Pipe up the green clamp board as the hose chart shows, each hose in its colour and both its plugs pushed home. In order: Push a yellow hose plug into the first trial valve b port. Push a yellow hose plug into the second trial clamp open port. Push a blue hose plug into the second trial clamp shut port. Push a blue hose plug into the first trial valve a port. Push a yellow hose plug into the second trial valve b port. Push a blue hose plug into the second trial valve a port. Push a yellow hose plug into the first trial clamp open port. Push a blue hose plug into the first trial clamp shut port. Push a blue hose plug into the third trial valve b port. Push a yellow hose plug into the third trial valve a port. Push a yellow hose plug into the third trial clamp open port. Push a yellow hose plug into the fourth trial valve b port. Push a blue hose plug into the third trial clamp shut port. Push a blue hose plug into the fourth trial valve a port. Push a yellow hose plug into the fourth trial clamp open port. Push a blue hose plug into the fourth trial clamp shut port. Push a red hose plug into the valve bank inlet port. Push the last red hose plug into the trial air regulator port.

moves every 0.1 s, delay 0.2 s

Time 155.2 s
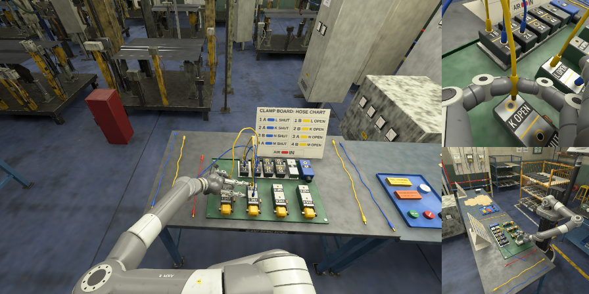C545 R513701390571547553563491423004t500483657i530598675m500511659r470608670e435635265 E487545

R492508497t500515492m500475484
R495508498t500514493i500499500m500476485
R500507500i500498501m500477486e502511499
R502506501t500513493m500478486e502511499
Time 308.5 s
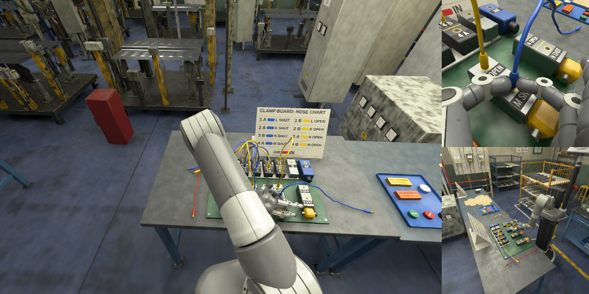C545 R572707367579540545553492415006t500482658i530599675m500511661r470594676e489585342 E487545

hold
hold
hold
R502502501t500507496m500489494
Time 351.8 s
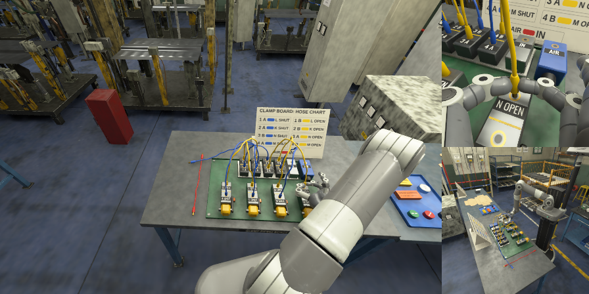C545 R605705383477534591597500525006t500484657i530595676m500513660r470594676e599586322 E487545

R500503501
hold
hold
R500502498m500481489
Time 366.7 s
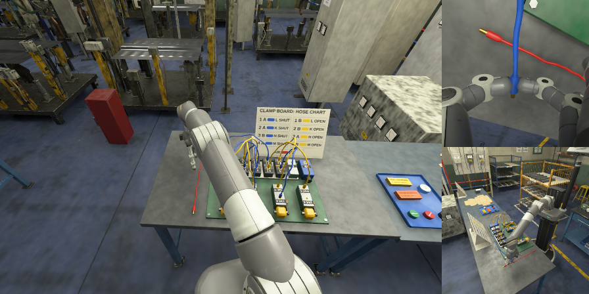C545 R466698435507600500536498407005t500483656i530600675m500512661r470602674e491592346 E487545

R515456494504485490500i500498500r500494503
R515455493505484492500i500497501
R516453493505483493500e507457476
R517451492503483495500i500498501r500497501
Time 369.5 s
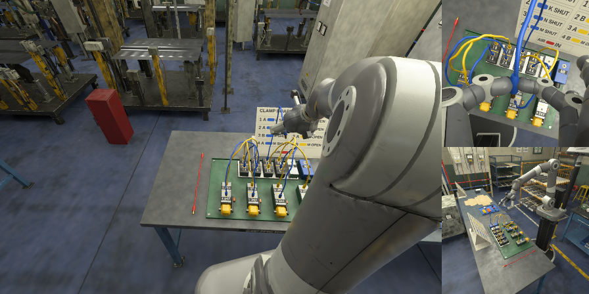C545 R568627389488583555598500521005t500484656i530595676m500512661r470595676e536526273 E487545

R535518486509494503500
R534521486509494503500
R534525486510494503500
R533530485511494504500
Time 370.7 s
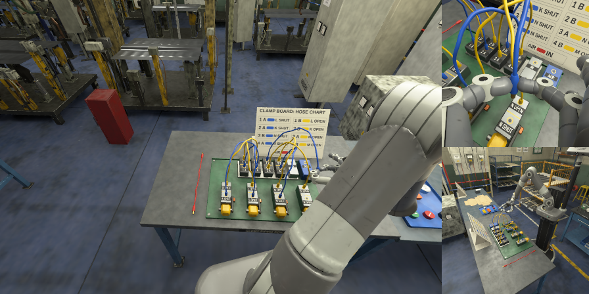C545 R604670372460546579589500546005t500484656i530595676m500512661r470595676e585555308 E487545

R498546496505499503500
R497539498504499502500
R497533498502500501500
R497525498
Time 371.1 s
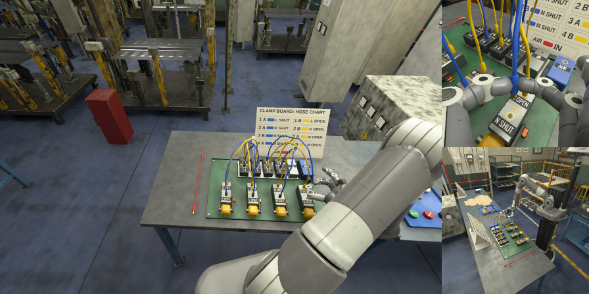C545 R603691370455536582588500548005t500484656i530595676m500512661r470595676e601575311 E487545

R498518500500500500500
R499509500
hold
hold
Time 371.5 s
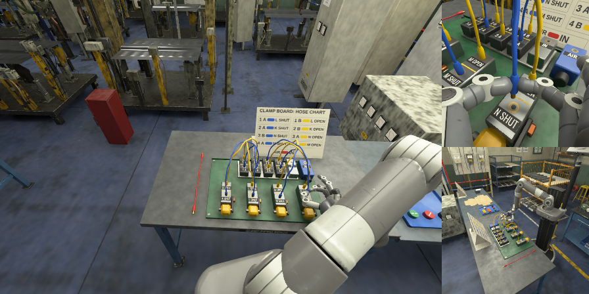C545 R603701370454534582588500548005t500484656i530595676m500512661r470595676e605583312 E487545

R500500500
R501501499t500517490m500470479
R504504495t500516491m500473481
R506506492t500514492m500474483
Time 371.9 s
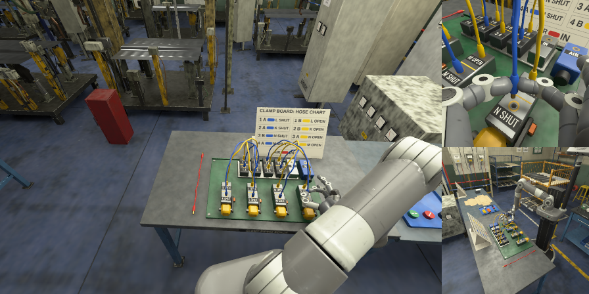C545 R603701370455535582588500548005t500484656i530595676m500512661r470595676e605583312 E487545

R504506495t500514493m500476484
R500506500t500513493m500476485
R498505503m500477485
R498504502
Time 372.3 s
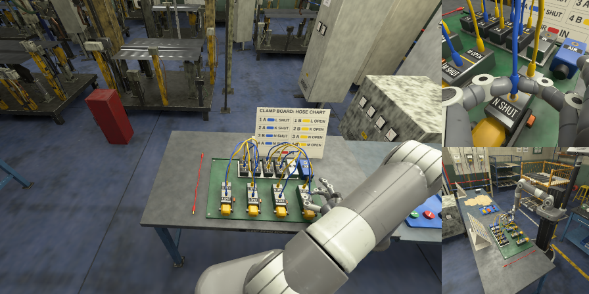C545 R604704368455535582588500548005t500483657i530595676m500512661r470595676e607585311 E487545

R499502501501500500500t500512494m500478486
hold
hold
R499502501
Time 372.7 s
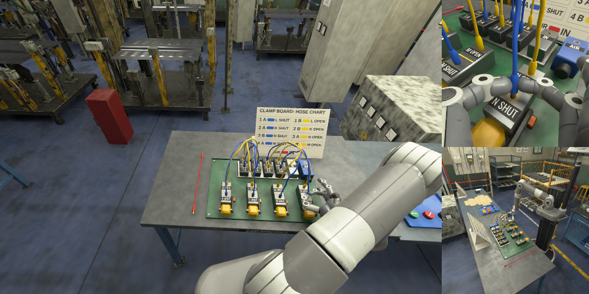C545 R604705369455534582588500548005t500483657i530595676m500512661r470595676e608587312 E487545

R499503501
R499503501m500479486
hold
hold
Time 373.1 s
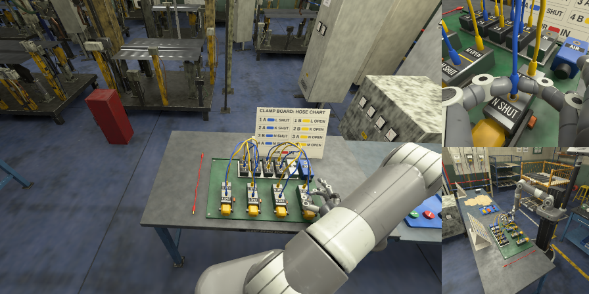C545 R604705369455534582588500548005t500483657i530595676m500512661r470595676e608587312 E487545

R501502498
R502502495
R503502494
R503502494
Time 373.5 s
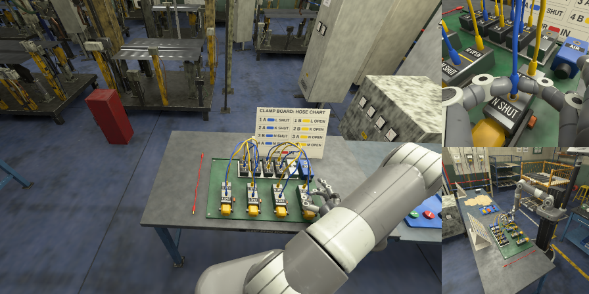C545 R604705368455534582588500548005t500483657i530595676m500512661r470595676e608587311 E487545

R503502494
R503502494
hold
R501503498
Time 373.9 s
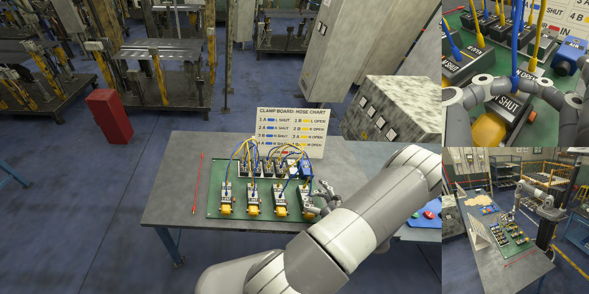C545 R605706366455534583588500548005t500483657i530595676m500512661r470595676e609587310 E487545

R500504499
R500505500
R500505501
R499504501
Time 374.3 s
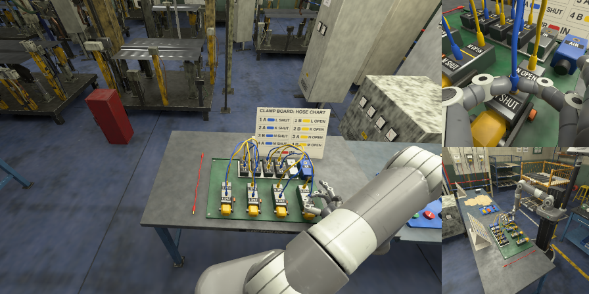C545 R605706366455534583588500548006t500483658i530595676m500512661r470595676e609588310 E487545

hold
hold
R500502500t500510495m500484491
R500501500t500503498m500494497
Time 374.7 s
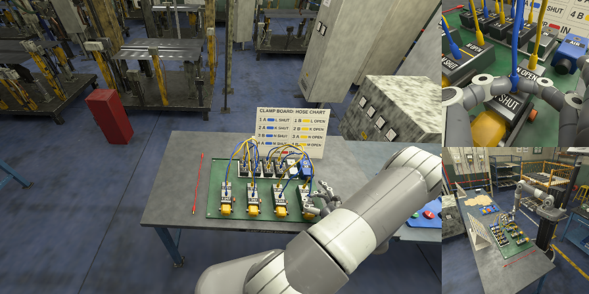C545 R605707367455534583588500548005t500483658i530595676m500512661r470595676e609589311 E487545

R500499501t500499500m500501500
R500496501t500498500m500502500
R499491503t500497500m500503500
R498487504t500496500m500503500
R499490503t500491500i500514492m500510499r500515492
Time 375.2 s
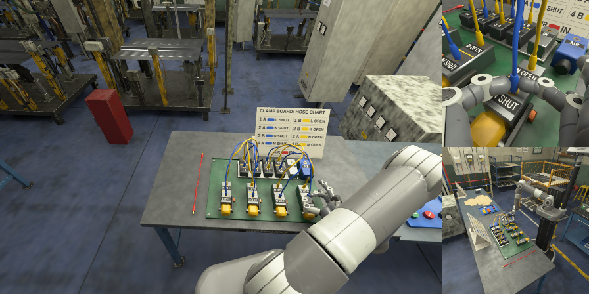C545 R605706367455534582588500548010t500481658i530595676m500514661r470595676e608587310 E487545

Rt500493500i500520489m500508499r500517491
Rt500498500i500520488r500519488
Ri500517488r500516489
Rt500508500i500512490m500495499r500514489
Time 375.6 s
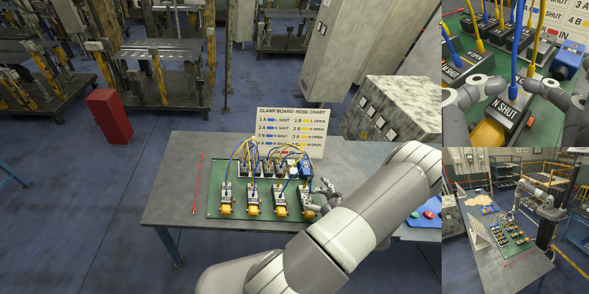C545 R604703368455534582588500548025t500474658i530610668m500522661r470609669e607584311 E487545

hold
Rt500505500m500495500
Rt500503500m500495500
Rt500502500m500495500
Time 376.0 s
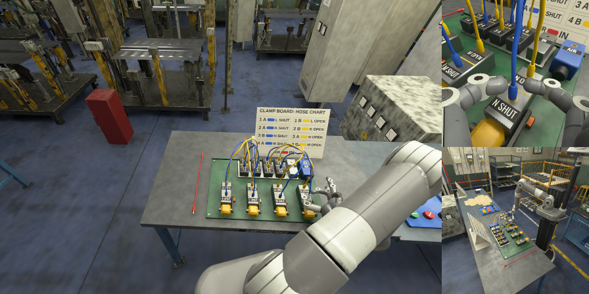C545 R604703368455534582588500548016t500480658i530624657m500519660r470622659e607584311 E487545

Rt500503500m500495500
Rt500504500m500495500
Rt500499500m500495500
R500500500m500495500
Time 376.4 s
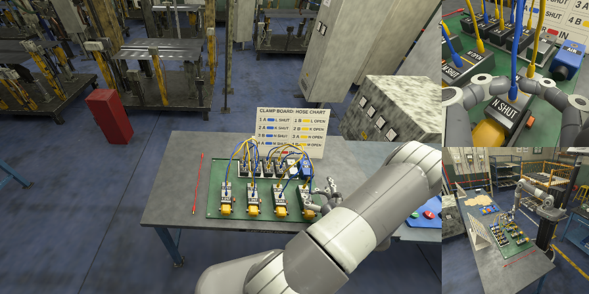C545 R604703368455534582588500548008t500482658i530624657m500513660r470622659e607584311 E487545

Rt500504498i500499501m500494497r500502498
Rt500512493i500497503m500484489r500499501
Rt500520489i500494505m500475481r500495504
Rt500520488i500492506m500472479r500492506
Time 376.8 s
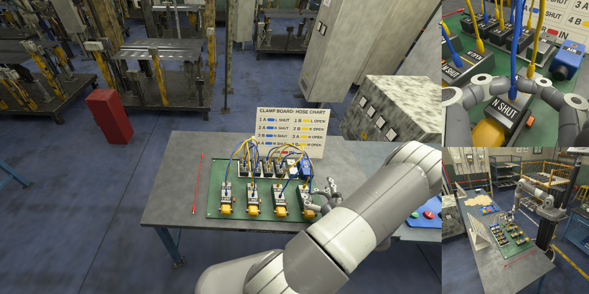C545 R604703368455534582588500548004t500482658i530624657m500510660r470622660e607584311 E487545

R500503500i500492506r500491507
R500505499i500492506r500492506
R500507499i500492505r500492505
R500508500i500492505
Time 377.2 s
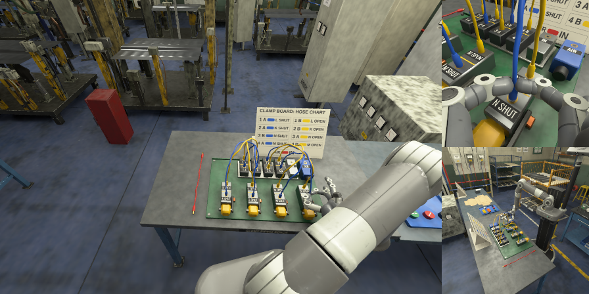C545 R605703368455534583588500548001t500485657i530616663m500509659r470614665e607585311 E487545

R500510500i500492505r500496503e500507505
R499510500t500518488i500493504r500494504
R499510500i500493504r500495503
R500510501i500493504r500500499
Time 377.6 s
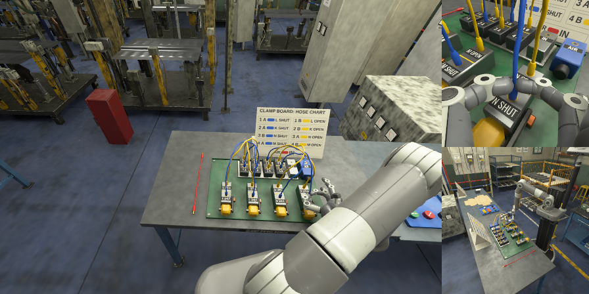C545 R605704369455534583588500548001t500485657i530606670m500509659r470607671e608586312 E487545

R500510501t500518489r500501499
Ri500494503r500498501
Rr500495503
hold
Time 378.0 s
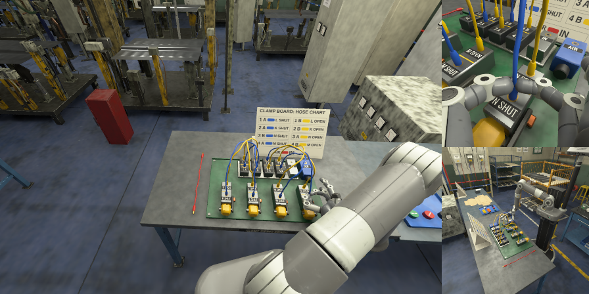C545 R605704369455534583588500548001t500485657i530598674m500510659r470604672e608586313 E487545

Rr500498501
R500506500t500512493i500507497m500481487r500506496
R500502500t500499499i500520489m500499497r500514491
R503499495499500500500t500490501i500523486m500513501r500522484
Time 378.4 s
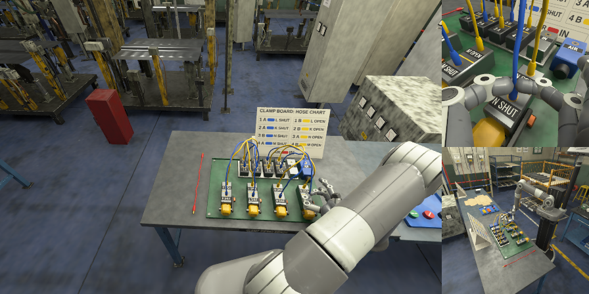C545 R605704369455534583588500548001t500485657i530595676m500510659r470599675e608586313 E487545

R507494489498500500500t500488501i500521485m500515501r500519486
R511485482495500498500t500488502i500513490m500515502
R514478478491500497500t500495501m500506501r500506495
R513475480487501496500t500499500
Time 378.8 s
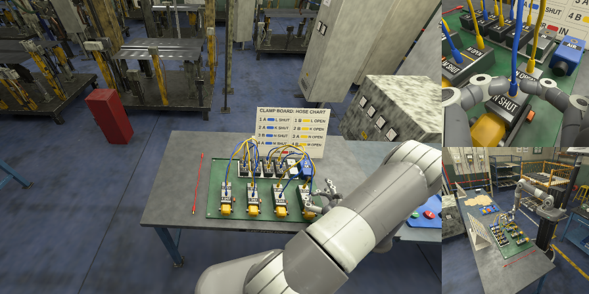C545 R606702365455537582588501548021t500476658i530620661m500521660r470621660e605581310 E487545

R511474483484501494500m500499500
R508474487483501494500
R506476489482501494500
R503478491482501494500
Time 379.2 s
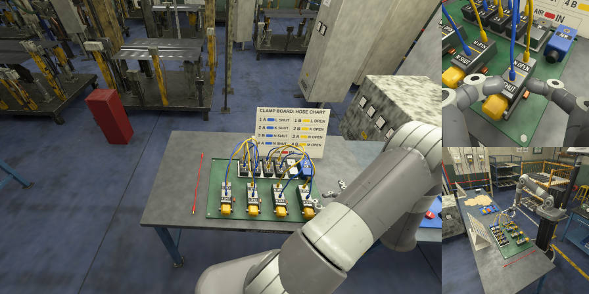C545 R612693357460553575589504546028t500473658i530625657m500525660r470625657e596567310 E487545

R500479493482501494500
R497479494482501494500
R494480494482502495500
R491481495482503495500
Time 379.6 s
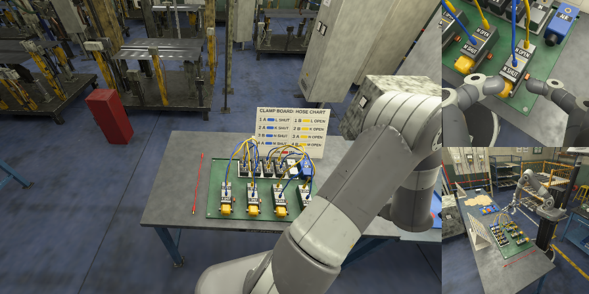C545 R613682351468576556591508541027t500474658i530625657m500524660r470625657e573550312 E487545

R488482495482503495500
R482483496482503495500
R476485496482504496500
R469486496482505496500e460485490
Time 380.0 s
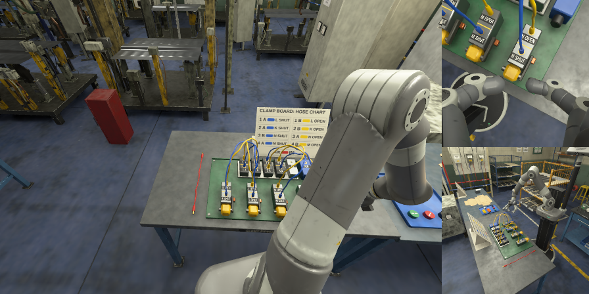C545 R609674348476590536593512534027t500474658i530625657m500524660r470625657e555541311 E487545

R462488497482506497500e466484482
R455490497483507497500e474485475
R450492498484507498500e477487475
R447495499487507498500e477491482
